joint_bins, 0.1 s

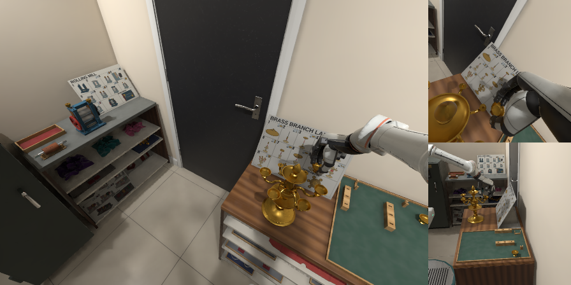R joints -5 9 108 12 37 -40, 643 111 1035, -5 2 -100, 93 36 -4, 35, tips 21 37 177, 34 92 178, 8 94 178, -15 61 79, -31 60 73. Torso joints 517. Base. Camera 13 201 1591, 63 40 -67, 53 -85 0

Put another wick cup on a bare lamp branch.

125 126 131 129 125 132 38 128 128 128 128 128 128 128 128 128 128 128 128 128 128 128 128 128 128 128
